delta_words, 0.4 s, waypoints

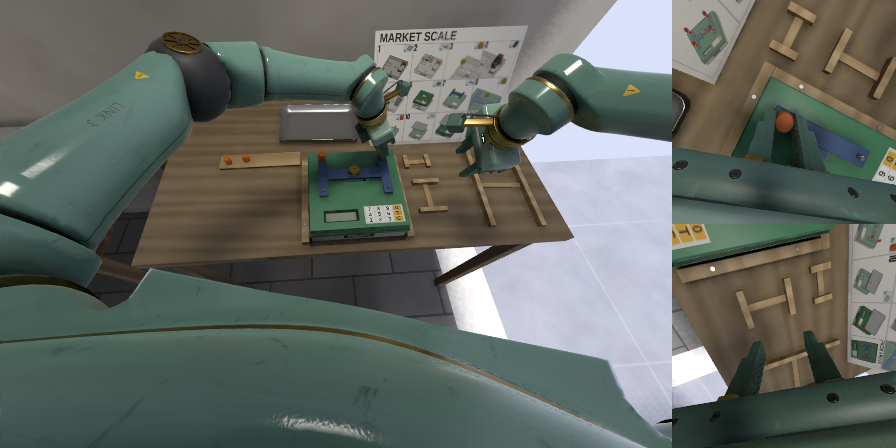R 285 382 346, 3 94 34, -8 -33 94, 44. L 127 456 455, 36 92 14, 32 2 -95, 20. Base. Camera 571, 0 90 45, 100 0 0

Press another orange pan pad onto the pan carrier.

R right 1 away 1 tipaway 0 L down 8 ccw 1 close 20 B500500500
